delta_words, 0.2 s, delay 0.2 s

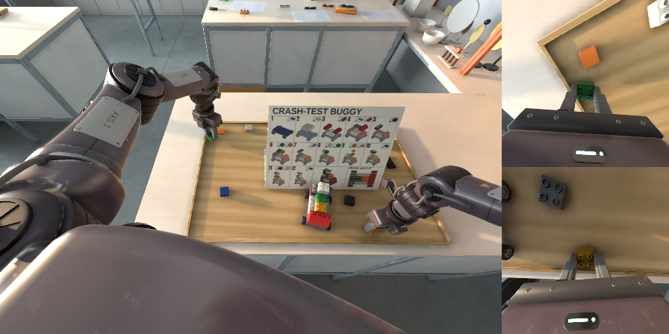R 401 655 201, 0 100 0, 99 0 13, 31. L -171 640 599, 0 100 0, 85 0 -52, 31. Base. Head 24 56. Camera 684, 0 83 56, 100 0 0

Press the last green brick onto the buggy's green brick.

R down 1 tipaway 0 close 11 L right 26 up 52 near 46 ccw 2 close 12 B500500500
